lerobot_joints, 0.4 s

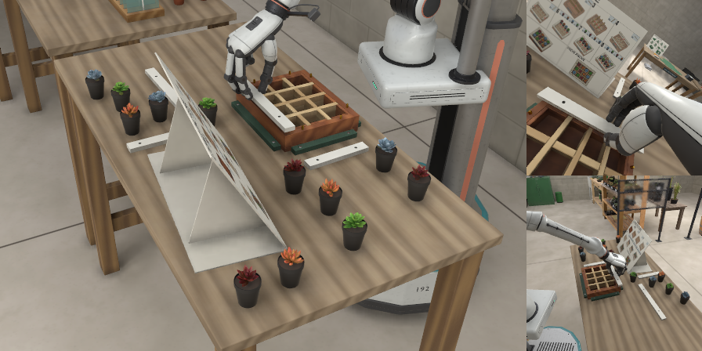R joints -27 6 118 -8 20 6, 567 284 85, -1 8 -100, 94 33 2, 22, tips 21 41 177, 34 85 179, 9 85 178, -14 61 80, -31 59 72. Torso joints 457. Base. Camera 750 1746 914, -11 -79 -60, -99 13 1
{"j1.pos": -26.8, "j2.pos": 6.5, "j3.pos": 118.4, "j4.pos": -7.9, "j5.pos": 19.7, "j6.pos": 6.3, "grip.pos": 16, "thumb_x.pos": 20.5, "thumb_y.pos": 41.3, "thumb_z.pos": 176.8, "index_x.pos": 33.6, "index_y.pos": 84.6, "index_z.pos": 178.6, "middle_x.pos": 9.0, "middle_y.pos": 85.4, "middle_z.pos": 177.6, "ring_x.pos": -14.0, "ring_y.pos": 61.0, "ring_z.pos": 79.6, "little_x.pos": -31.0, "little_y.pos": 59.5, "little_z.pos": 72.0, "t1.pos": 456.8, "forward.pos": 0.0, "left.pos": 0.0, "turn_left.pos": 0.0}

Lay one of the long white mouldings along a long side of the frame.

{"j1.pos": -26.5, "j2.pos": 7.4, "j3.pos": 118.6, "j4.pos": -5.6, "j5.pos": 18.5, "j6.pos": 4.8, "grip.pos": 6, "thumb_x.pos": 23.0, "thumb_y.pos": 60.8, "thumb_z.pos": 171.7, "index_x.pos": 31.6, "index_y.pos": 72.8, "index_z.pos": 174.7, "middle_x.pos": 8.2, "middle_y.pos": 77.8, "middle_z.pos": 174.1, "ring_x.pos": -14.4, "ring_y.pos": 60.8, "ring_z.pos": 79.1, "little_x.pos": -30.3, "little_y.pos": 59.2, "little_z.pos": 72.8, "t1.pos": 456.8, "forward.pos": 0.0, "left.pos": -0.1, "turn_left.pos": 0.0}
